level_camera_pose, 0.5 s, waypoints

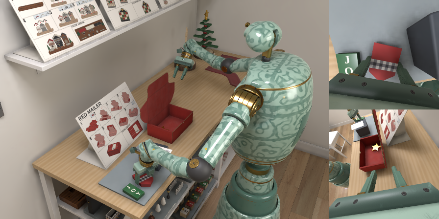R 91 918 1808, -37 71 -61, -86 0 52, 43. L -88 1115 1142, -12 98 17, 79 -1 61, 69. Base. Camera 1143, 0 54 84, 100 -1 0
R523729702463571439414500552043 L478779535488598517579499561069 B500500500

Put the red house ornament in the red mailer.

L478756538487598517578499562063
